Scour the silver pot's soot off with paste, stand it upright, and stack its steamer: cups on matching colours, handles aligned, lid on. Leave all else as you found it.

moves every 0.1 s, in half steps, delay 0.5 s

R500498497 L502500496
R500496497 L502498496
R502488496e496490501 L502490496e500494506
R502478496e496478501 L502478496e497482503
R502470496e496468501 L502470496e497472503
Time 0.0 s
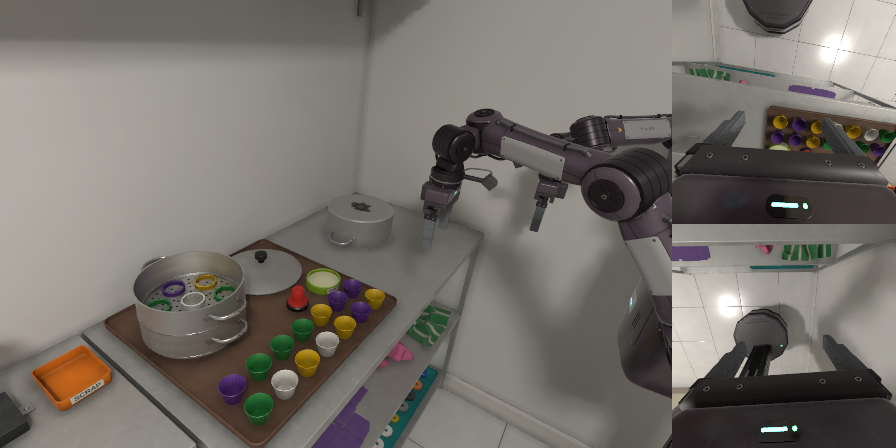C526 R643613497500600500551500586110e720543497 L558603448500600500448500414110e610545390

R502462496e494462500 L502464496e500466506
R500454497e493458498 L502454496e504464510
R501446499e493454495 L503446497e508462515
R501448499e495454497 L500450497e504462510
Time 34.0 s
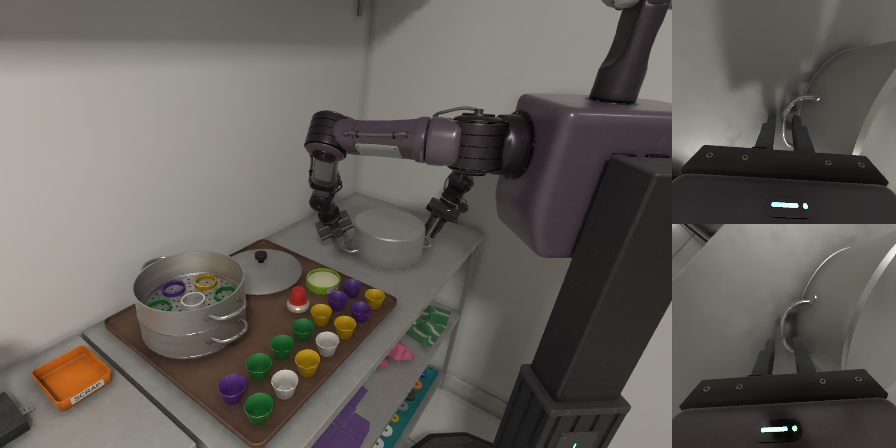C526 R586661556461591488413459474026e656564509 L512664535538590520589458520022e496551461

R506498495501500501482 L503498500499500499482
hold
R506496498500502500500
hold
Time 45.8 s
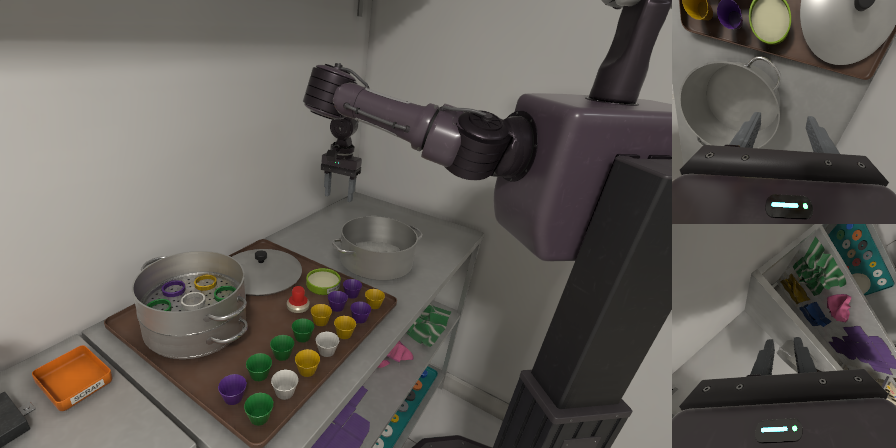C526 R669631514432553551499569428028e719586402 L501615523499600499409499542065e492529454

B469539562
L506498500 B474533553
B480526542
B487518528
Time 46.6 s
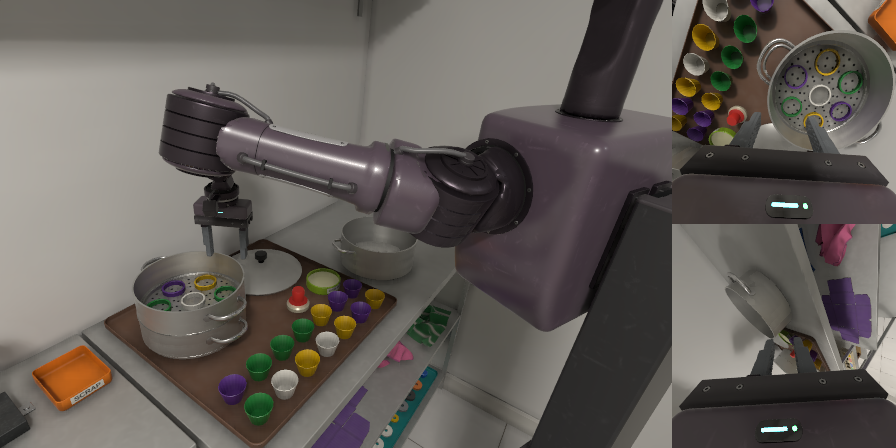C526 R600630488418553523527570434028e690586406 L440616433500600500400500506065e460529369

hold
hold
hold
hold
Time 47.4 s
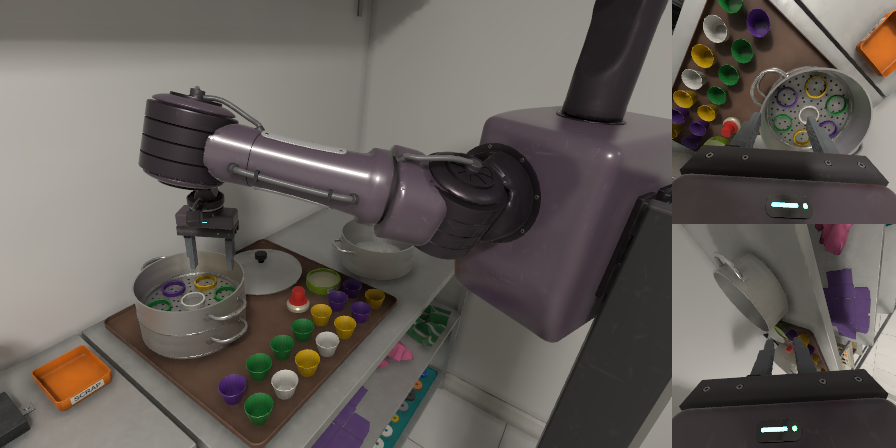C526 R595631485417553520529570434028e686586405 L437615424500600500400500502065e458529356

L517464483e505476485
L528476475e503486473
L542500463e500506460
L554524452e499518450
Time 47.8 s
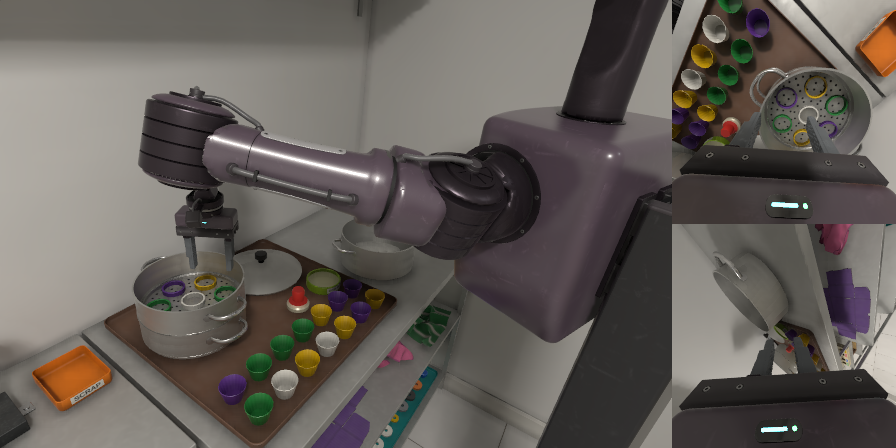C526 R595631485417553520529570434028e686586405 L437614425500600499400500502065e458528356

L565542440e501530441
L571556435e504534441
L566572439e504538454
L557582450500498500500
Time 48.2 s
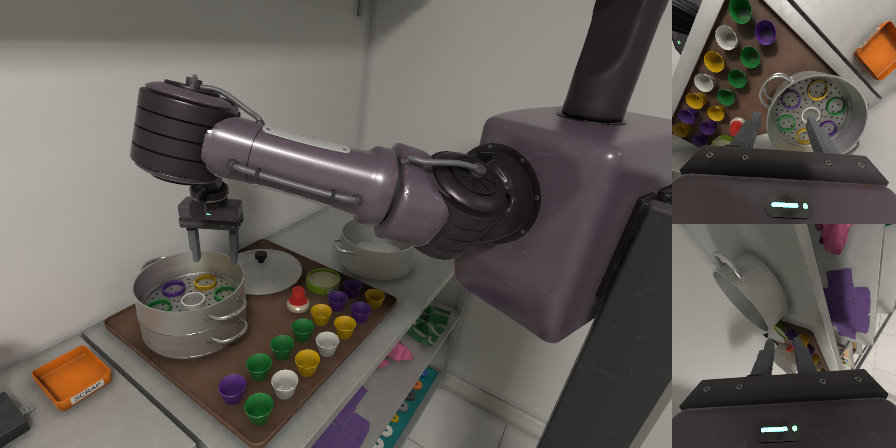C526 R595631485417553520529570434028e686586405 L442609421500600500400500502065e459525352

L542596463
L527604476
Re498500504 L513596488e495536512
Re499500501 L504580496e495540515
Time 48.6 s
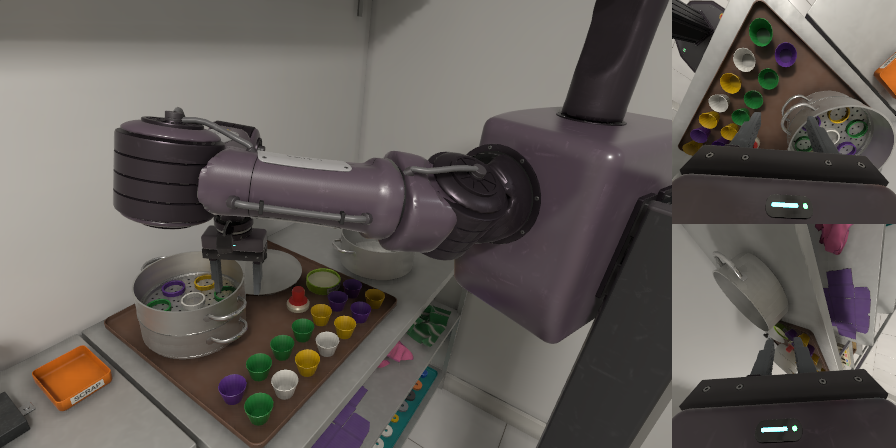C526 R595631485417553520529570434028e686586405 L458622407500600500400500502065e459533336

L502560496
L501538499
L501516499
hold
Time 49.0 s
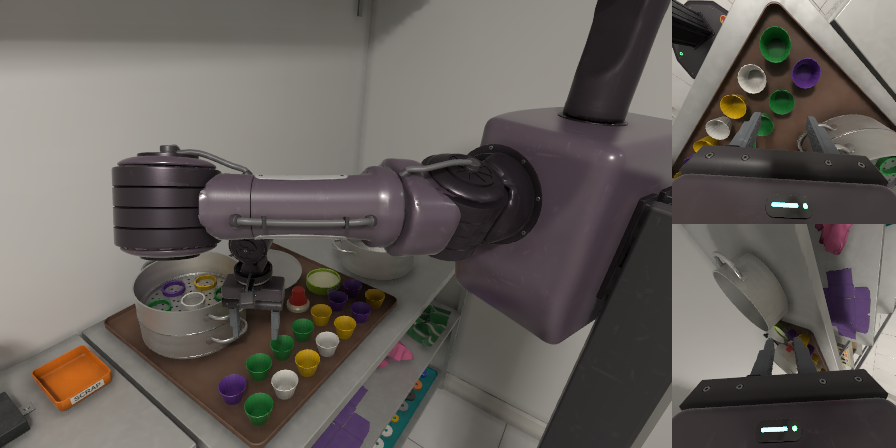C526 R595631485417553520529570434028e686586405 L464644401500600499400500501065e459541336

hold
hold
L501514499
L503528500
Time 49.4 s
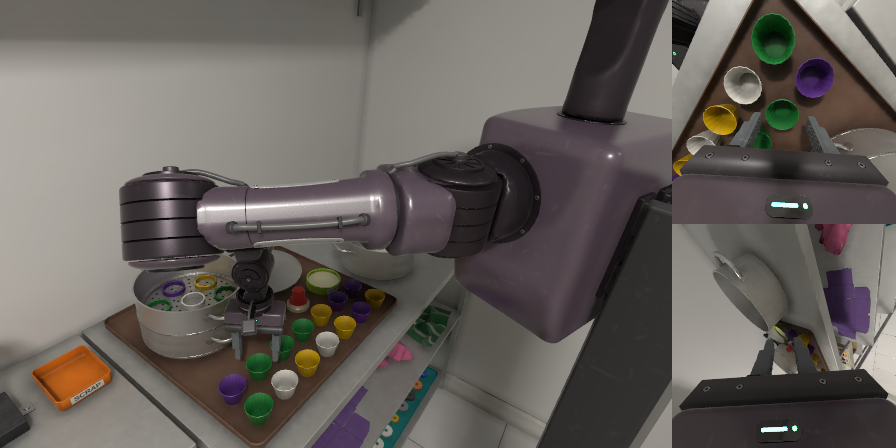C526 R595631485417553520529570434028e686586405 L464654401500600499400500502065e458545339

L503530500
L503524500501500499483
L503514497
L502504496
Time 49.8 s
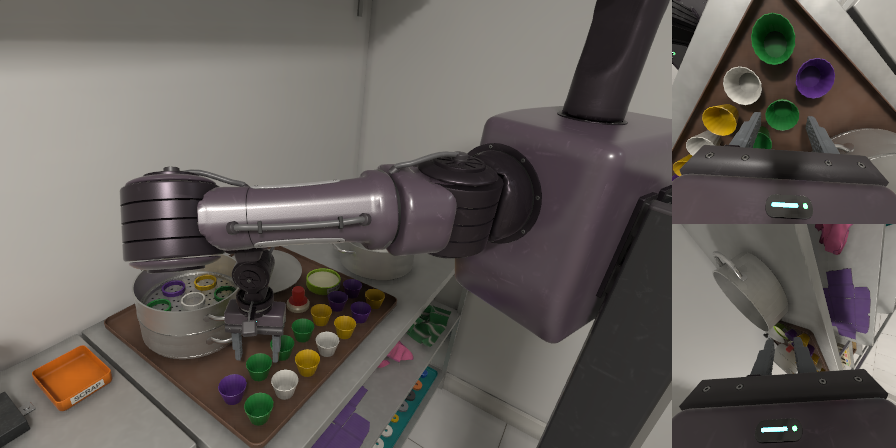C526 R595631485417553520529570434028e686586405 L464655401500600500400500501065e458545339

hold
hold
hold
L501496499
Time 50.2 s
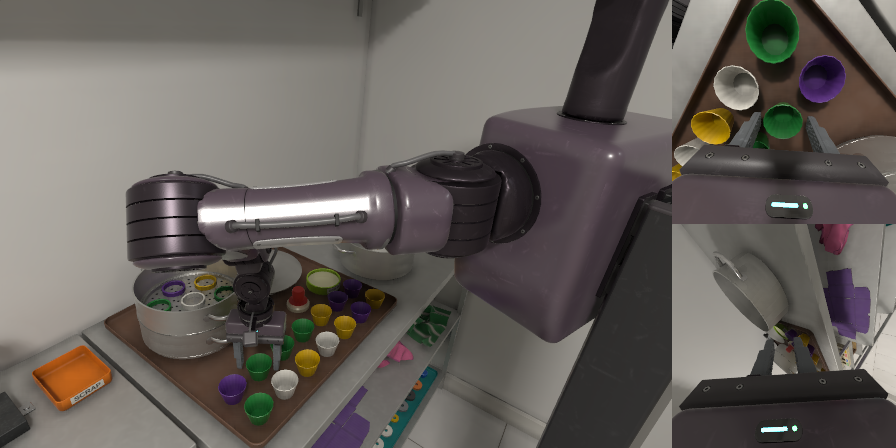C526 R595631485417553520529570434028e686586405 L464660401500600500400500501065e458547342

L501478499
L501454499501500501496
L501426499
L500400500500502500500
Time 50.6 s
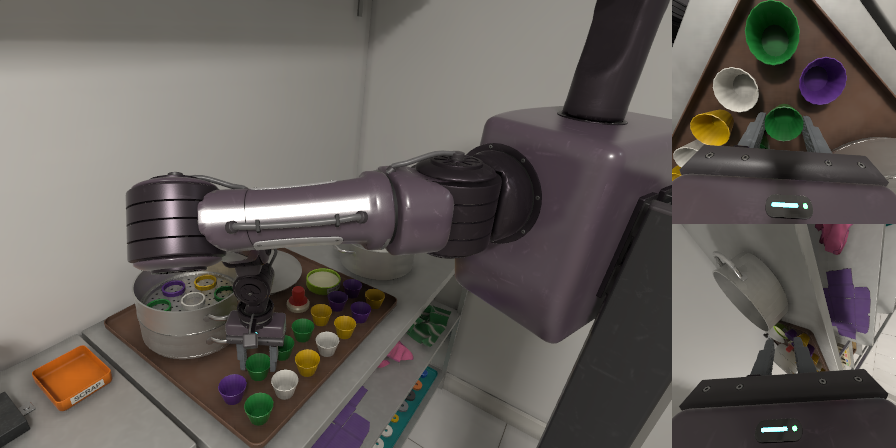C526 R595631485417553520529570434028e686586405 L465661401500600500400500501051e458547342

L497384505497504500500
L492380515497508500500e503470495
L479396534499520499500e496468520
L465420555500532500500e491464548
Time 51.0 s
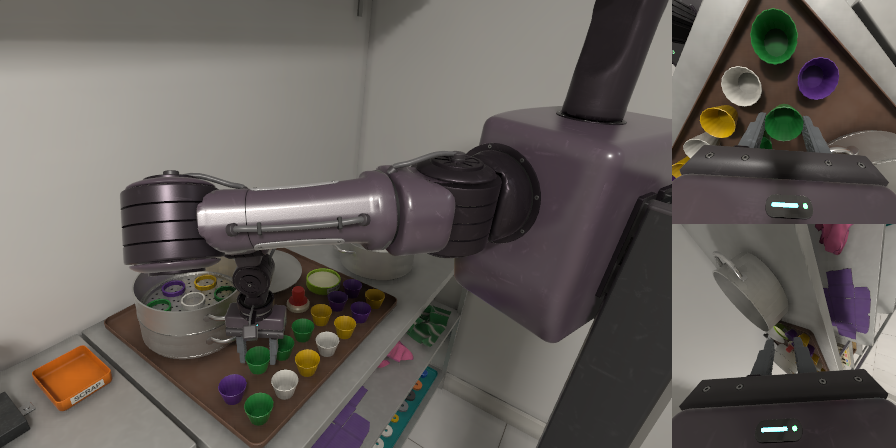C526 R595631485417553520529570434028e686586405 L465651401500600501400500501051e459544337

L451450578499546501500e488458580
L439476594499556501500e489466600
L432498605500560500500e497474615
L434516604503560500500
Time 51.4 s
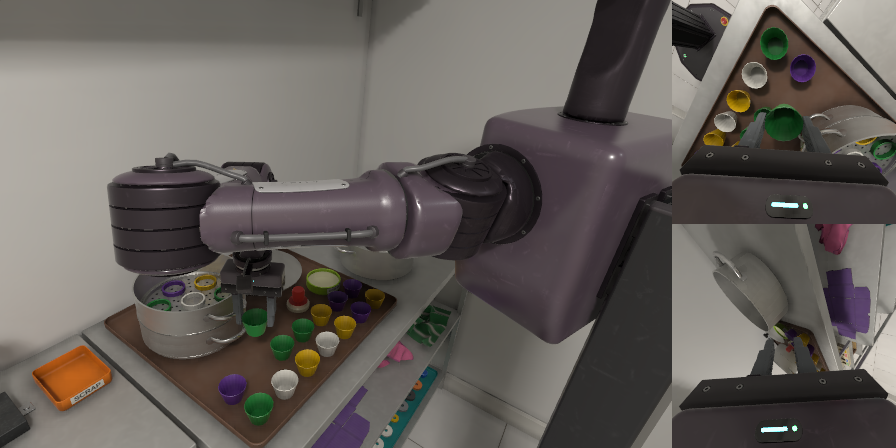C526 R595631485417553520529570434028e686586405 L463629404500600501400500507050e460540333

L440530593501556501500
L451540578501548501500
L467558553501532501500
L480572528501518501500
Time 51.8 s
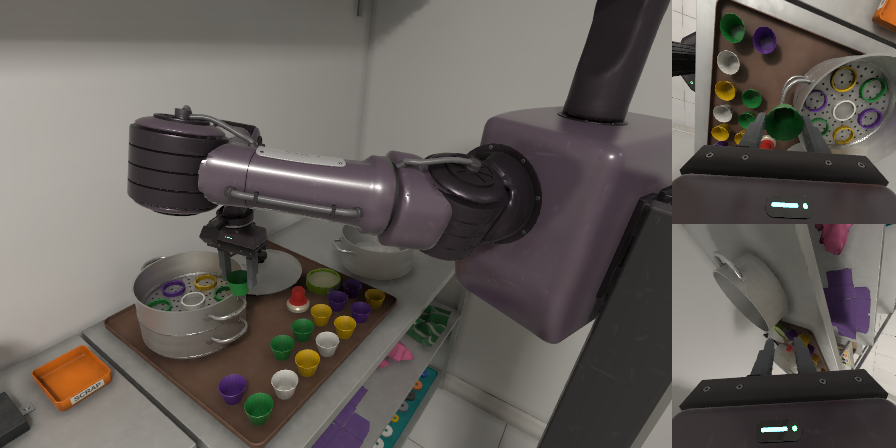C526 R595631485417553520529570434028e686586405 L449620425501600499412501548050e457531355

L491566508
L499546499501502501500
L502524496
hold
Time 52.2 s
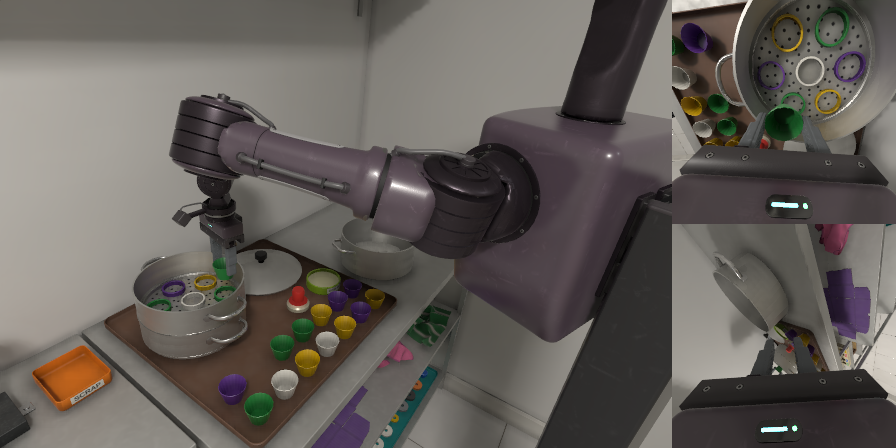C526 R595631485417553520529570434028e686586405 L438627442501600499433501574050e460532373

hold
hold
L501506499
L501512499
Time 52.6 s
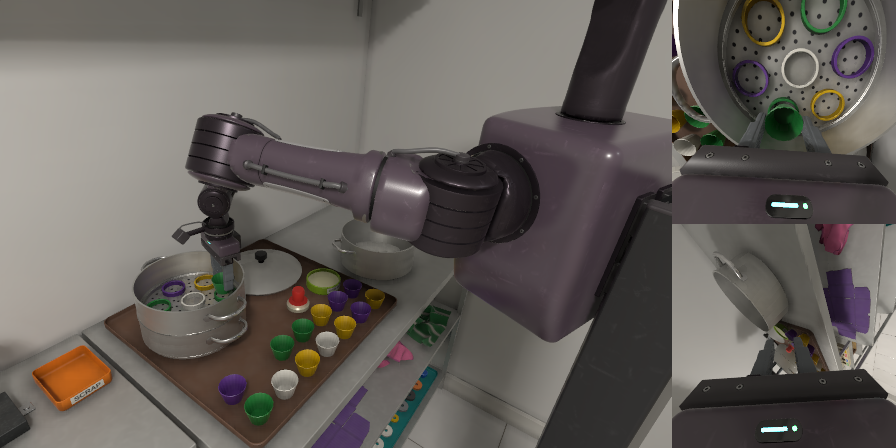C526 R595631485417553520529570434028e686586405 L436640444500600500437500578050e461540381

L503514497
L503514497501500499513
hold
hold
L500498497
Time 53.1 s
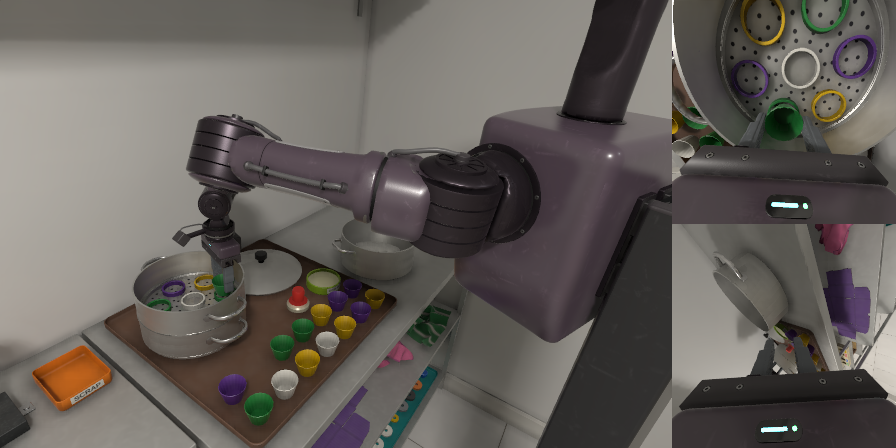C526 R595631485417553520529570434028e686586405 L437641444500600500437500578050e461540381

hold
hold
L501496499
L501478499
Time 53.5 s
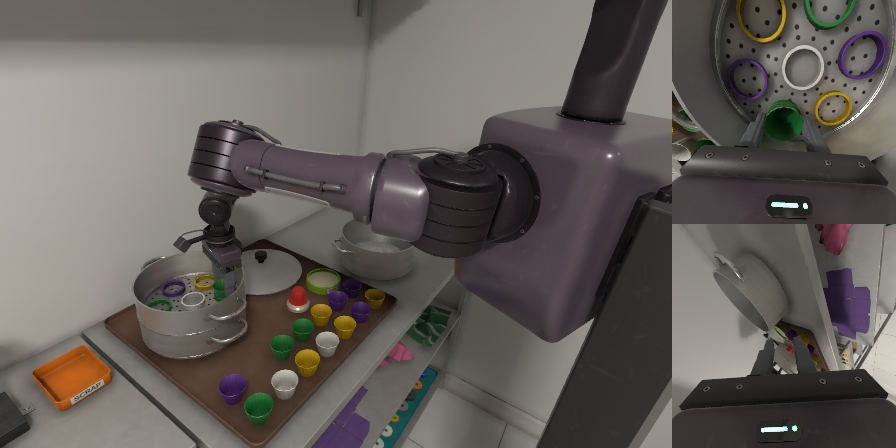C526 R595631485417553520529570434028e686586405 L437644444500600500437500578050e462542381

L501452499
L500422497
L503400495
L515392487500504503500
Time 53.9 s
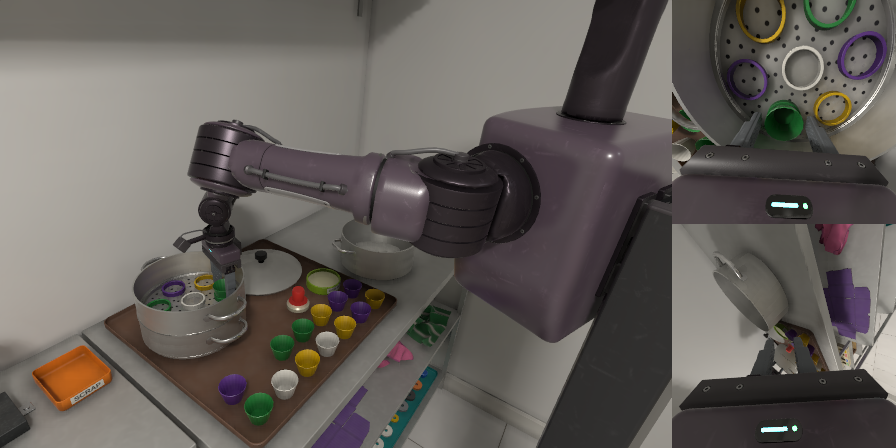C526 R595631485417553520529570434028e686586405 L437644444500600500437500578063e462542381

L530400476498512504500e499446469
L549428459495520507500e501444459
L570460443494528508500e499458450
L586492432495534510500e494484442
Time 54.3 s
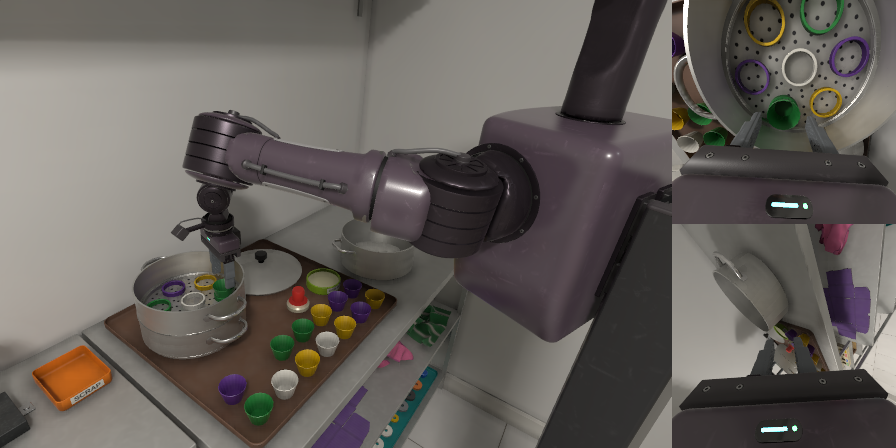C526 R595631485417553520529570434028e686586405 L437634444500600500437500578063e461537379

L595522427495536510500e493502450
L588556430495534510500
L574582442495530510500
L558604457495524507500
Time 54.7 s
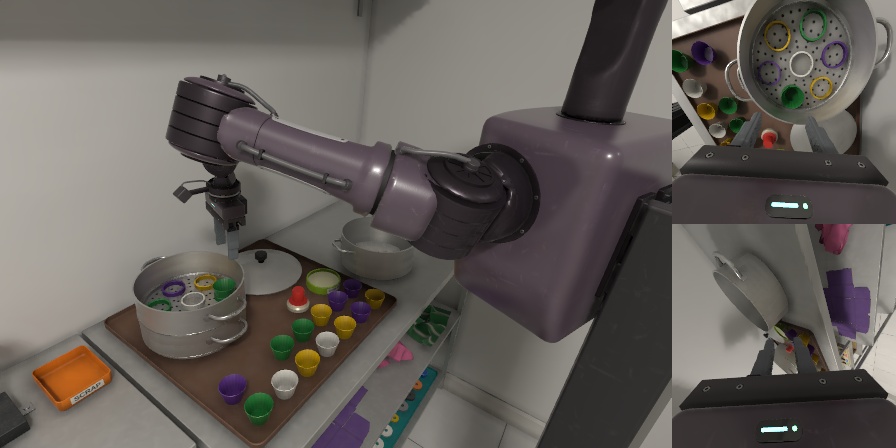C526 R595631485417553520529570434028e686586405 L443613439497600499444499583063e460525370

L540616470497516503500
L527612479499510501500e494560524
L519600483500508503500e495572515
L515572487501506501500
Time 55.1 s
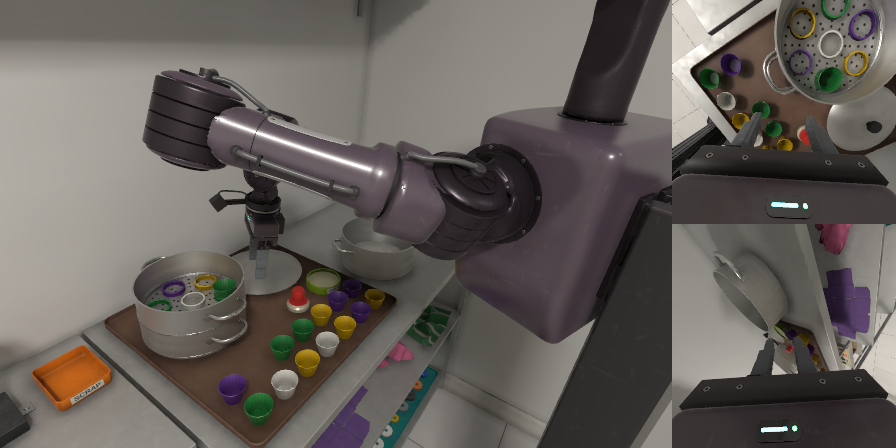C526 R595631485417553520529570434028e686586405 L462618425488599498468498595063e459524358

L510546491
L506520495500502500500
L503504497
hold
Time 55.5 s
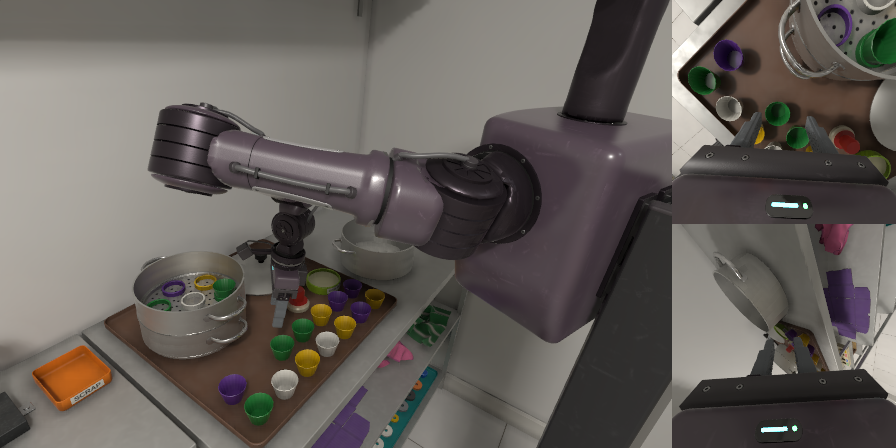C526 R595631485417553520529570434028e686586405 L473645417484599497482500598063e457539363

hold
L499514499
L499528499
L499532499e502526506
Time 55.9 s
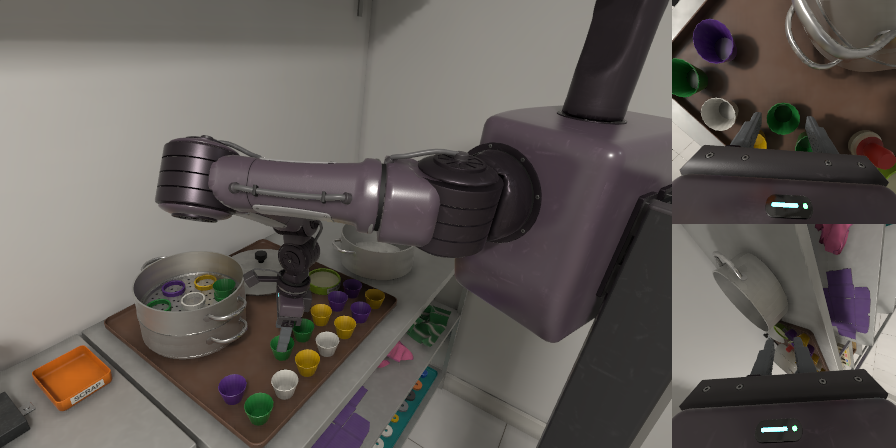C526 R595631485417553520529570434028e686586405 L475654416483599497484500599063e457543364

L499526499501500501485e501528499
L499514499e503518500
Le501504501
hold
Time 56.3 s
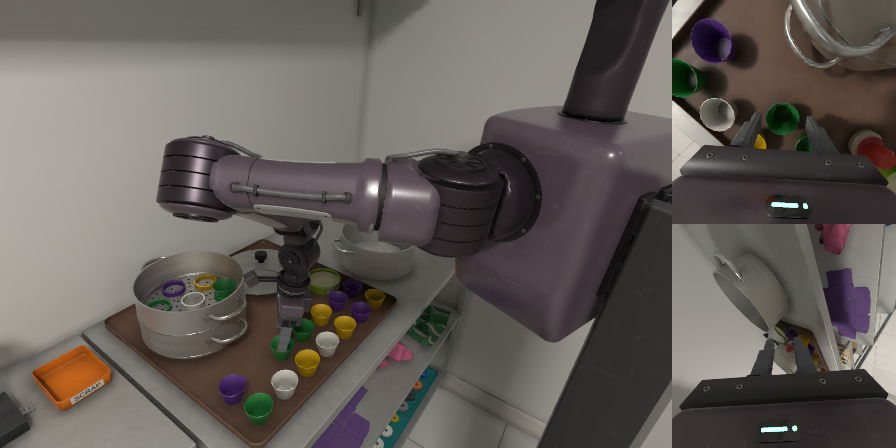C526 R595631485417553520529570434028e686586405 L474656416483599497484500599063e457545365

hold
L501498499500500500493
L501496499
L501480499
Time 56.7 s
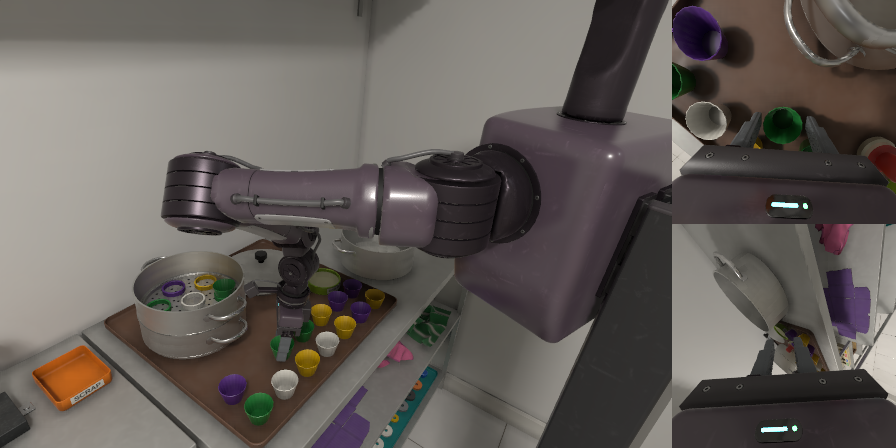C526 R595631485417553520529570434028e686586405 L474661416483598497484500599063e458548365

L500456497
L497426497
L494402500
L480390502
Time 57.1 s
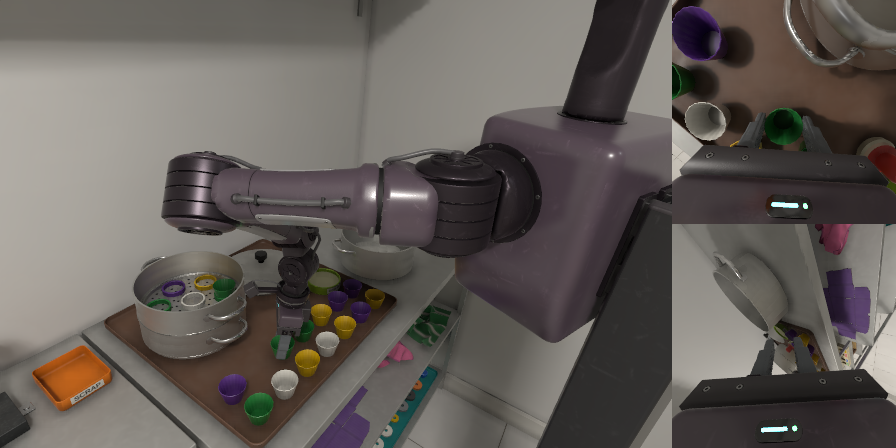C526 R595631485417553520529570434028e686586405 L474660416483598497484500599052e458548365

L461388505e501446467
L434402510e504444475
L411424514e504462480
L394456519
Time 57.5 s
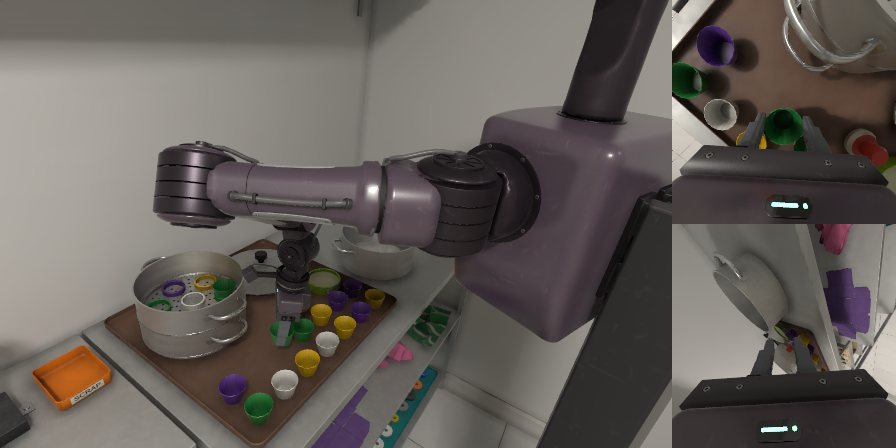C526 R595631485417553520529570434028e686586405 L474648416483598498485499599052e457544362

L381480519
L377502521
L375514522
L377522521
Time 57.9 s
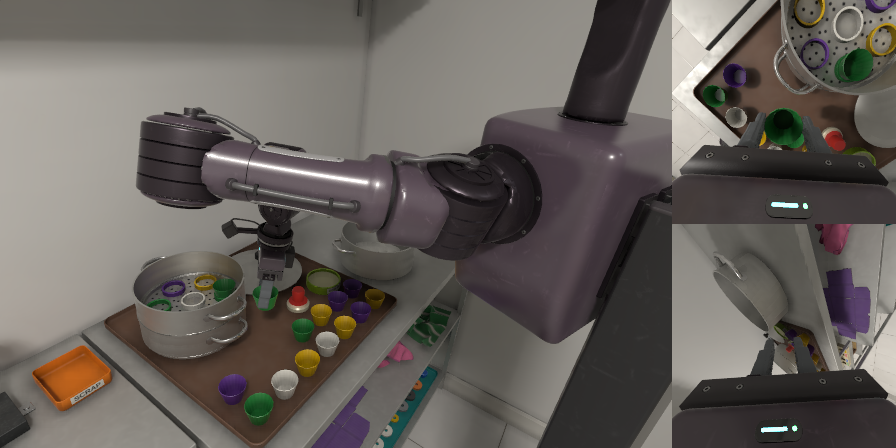C526 R595631485417553520529570434028e686586405 L460624419483598498485500599052e457532353

L380522521501500501500
L390522520
L404526518
L431540513
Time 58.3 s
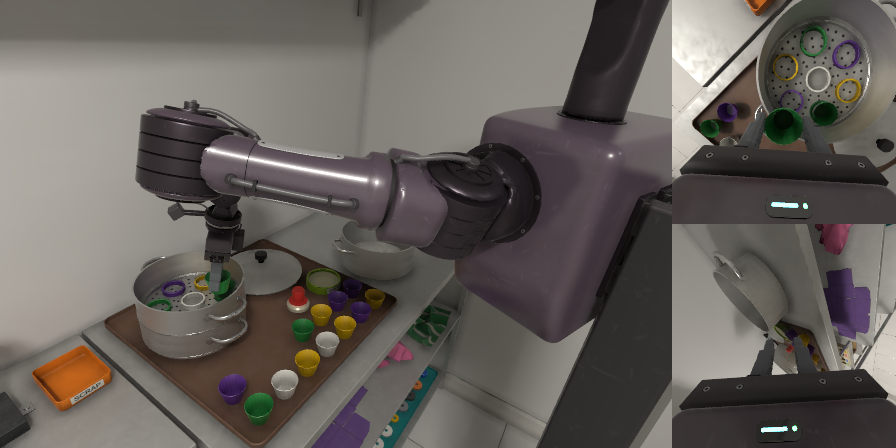C526 R595631485417553520529570434028e686586405 L432623423483599497484500599052e457532357

L461552507
L486552502
L499540499
L503522497
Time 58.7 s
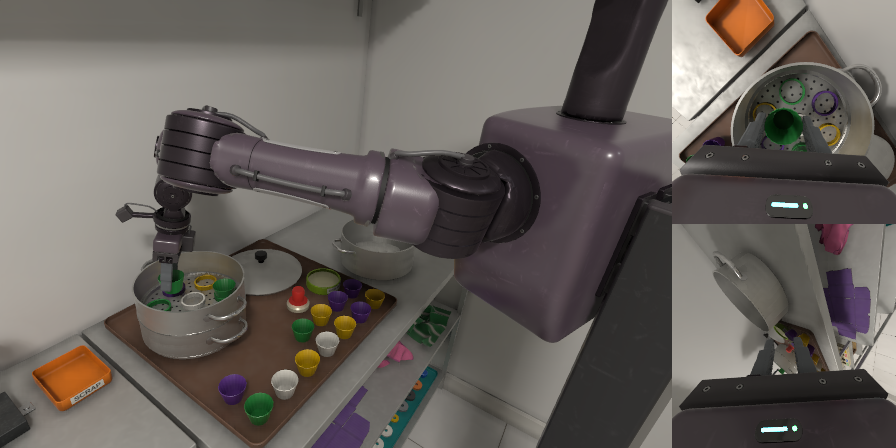C526 R595631485417553520529570434028e686586405 L410628427484599497484500599052e458535367

hold
hold
hold
L501498499
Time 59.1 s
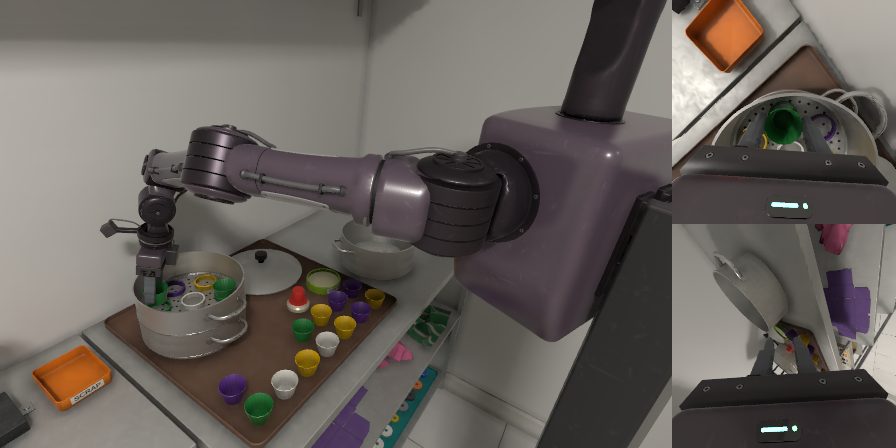C526 R595631485417553520529570434028e686586405 L402638428483599497484500599052e460543378

hold
L503506497
L500512497
L500514497
L501512499500500500511
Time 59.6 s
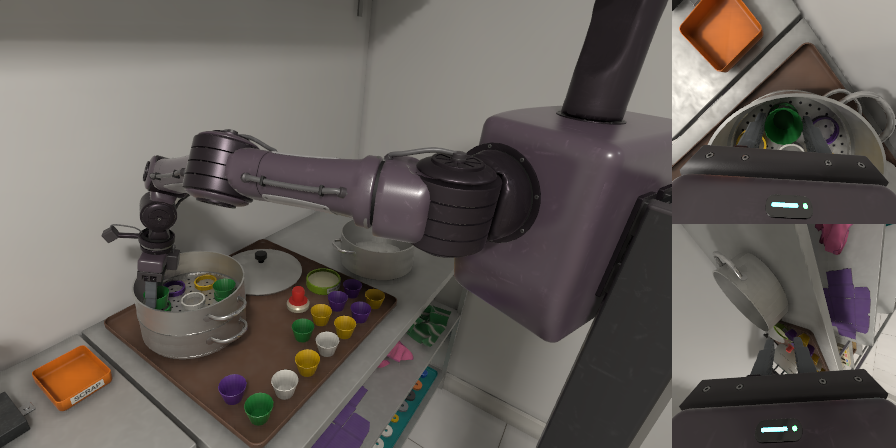C526 R595631485417553520529570434028e686586405 L402640428483598498484500599052e461544379

hold
L501500499
hold
hold
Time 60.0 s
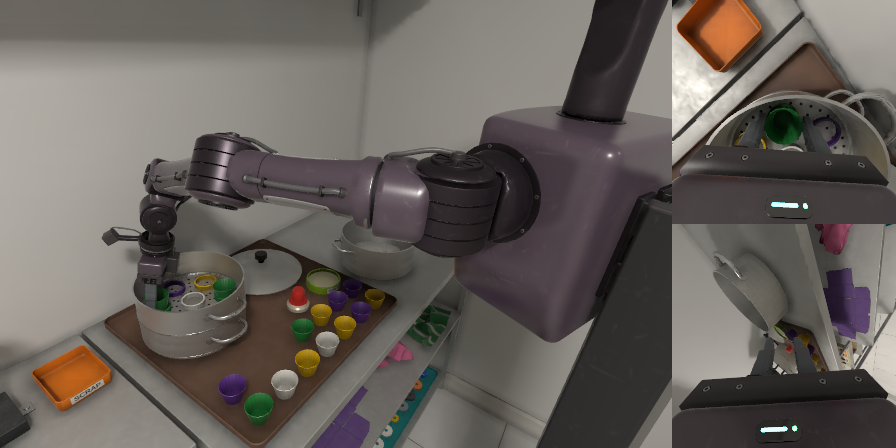C526 R595631485417553520529570434028e686586405 L402643428483599497484500599052e461546380

hold
L503496497
L503480497
L504460496
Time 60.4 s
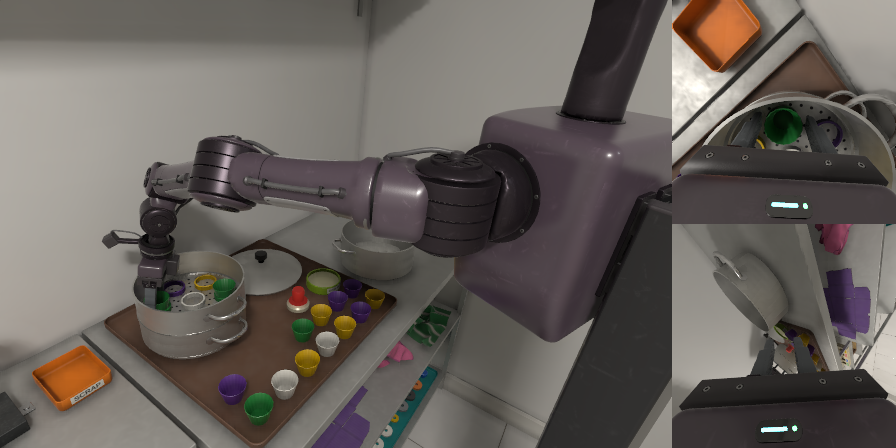C526 R595631485417553520529570434028e686586405 L401644429483599497484500599063e461547380

L508436491503500500500
L514418482506500500500
L525410470508500501500e485446425
L535416458511500498500
L549436441517502498500
L560458429523506499503
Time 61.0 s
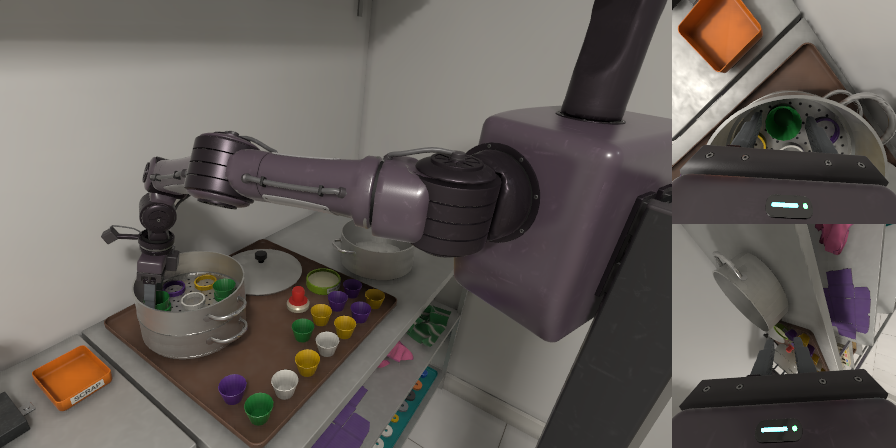C526 R595631485417553520529570434028e686586405 L402640428483598497484500599063e461544379

L573486422524508500500
L581508423521510500500
L589530432508514501500
L593546442496516501500
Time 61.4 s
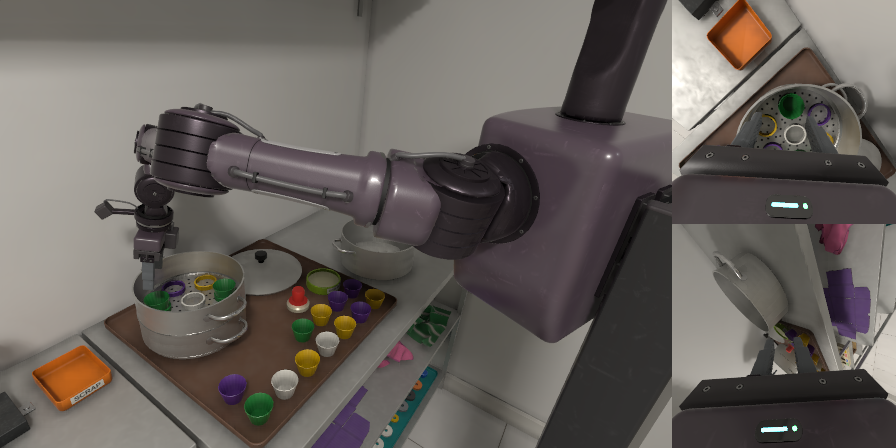C526 R595631485417553520529570434028e686586405 L408619421483598506485492598063e457533351

L593560448483514502500
L590568450476510503500
L578578452476506503500
L566586457479502500500
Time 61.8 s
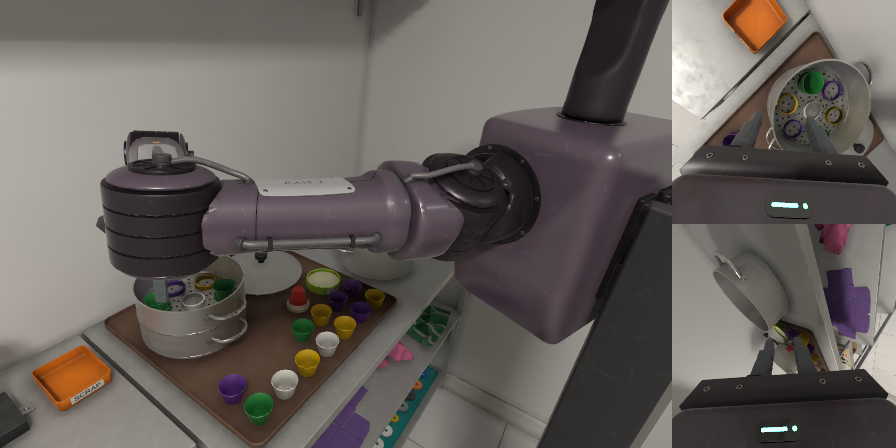C526 R595631485417553520529570435028e686586405 L422617406483596521490477597066e463539325

L547584466484500500500
L530578479492500499500
L516558488496500498500
L509538492
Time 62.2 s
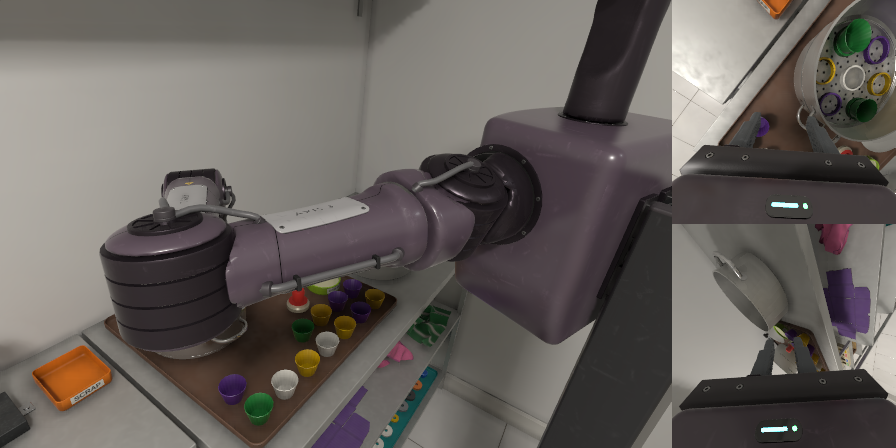C526 R595631485417553520529570434028e686586405 L444632394483598511501489599066e467544316

L504516496
L503504497
hold
L501498499
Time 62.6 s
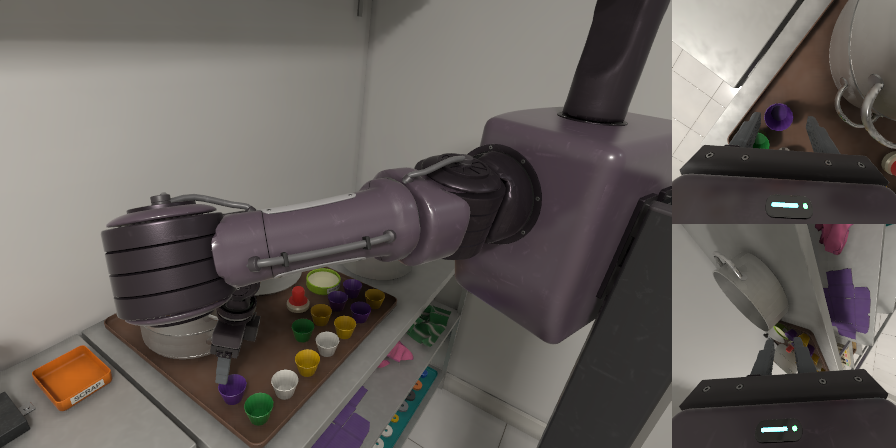C526 R595631485417553520529570434028e686586405 L452648388483598501501499600066e464544322

hold
hold
L501498499499500501500
L501498501
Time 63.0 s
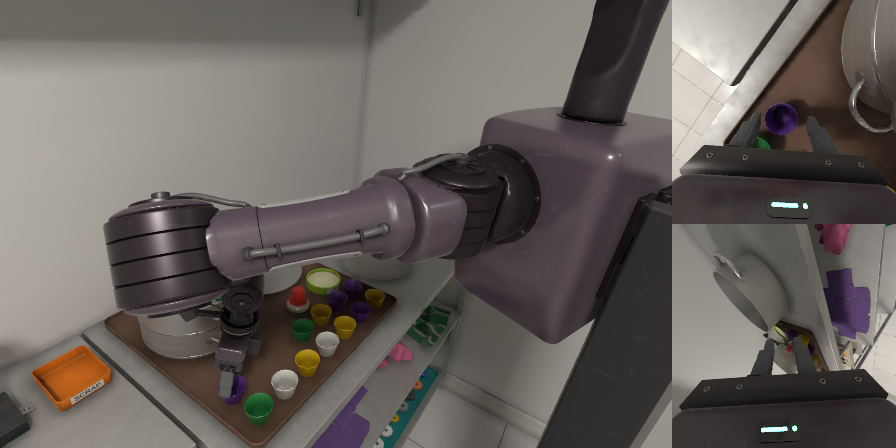C526 R595631485417553520529570434028e686586405 L454654387483599501501500600066e463545324

hold
L501498499
hold
hold
L501514499
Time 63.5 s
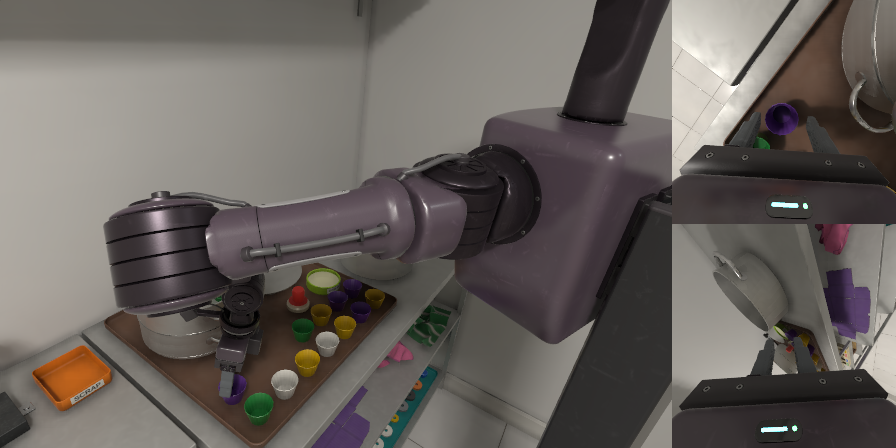C526 R595631485417553520529570434028e686586405 L454654387483598500501500600066e463545324

L500528497
L499532499
L499526499500500500483e497510508
L500514497
hold
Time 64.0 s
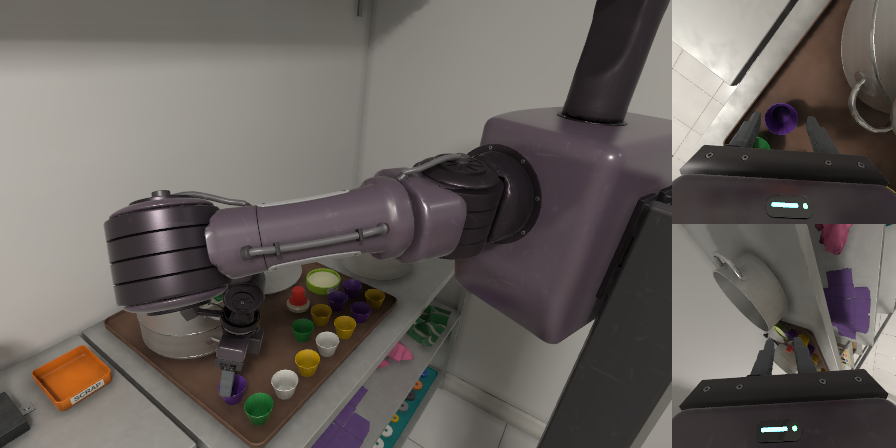C526 R595631485417553520529570434028e686586405 L453654387483598500501500600066e463545325

hold
hold
hold
L503496500501500501493
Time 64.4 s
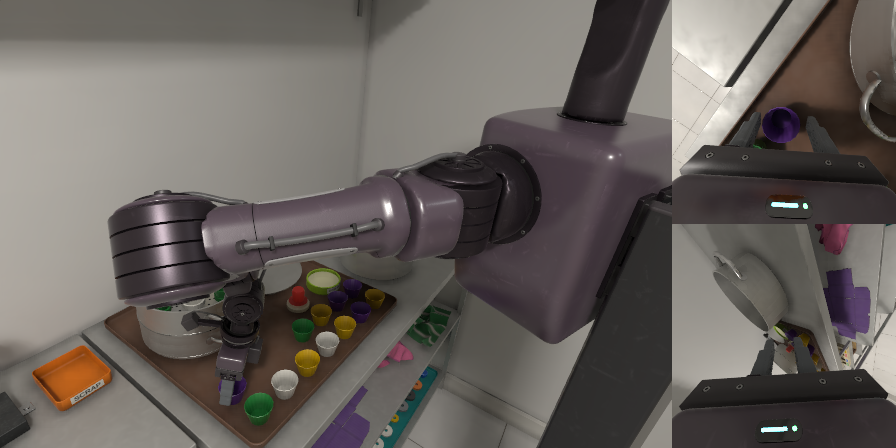C526 R595631485417553520529570434028e686586405 L453660387483599500501500600066e462546328

L501480499
L500458500500502500500
L500432506501504499500
L495410512500508500500
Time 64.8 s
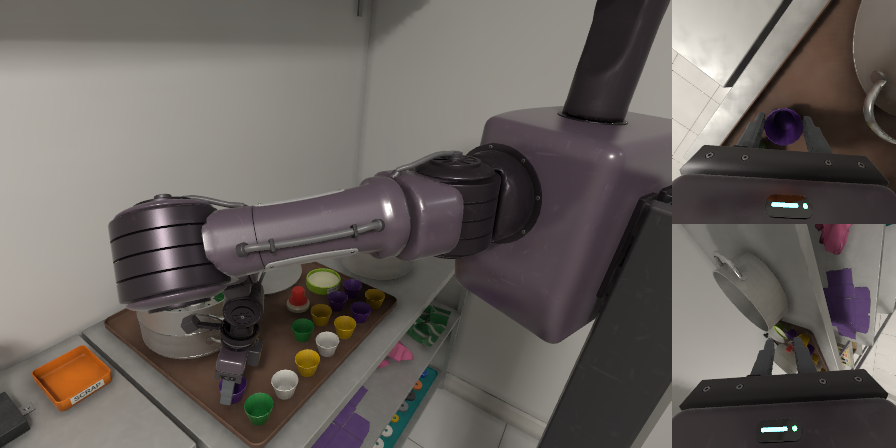C526 R595631485417553520529570434028e686586405 L453661387483598500501500600053e462547327

L487400530499516499500
L478398551499526499500
L467406572499536501500
L459416584499542501500
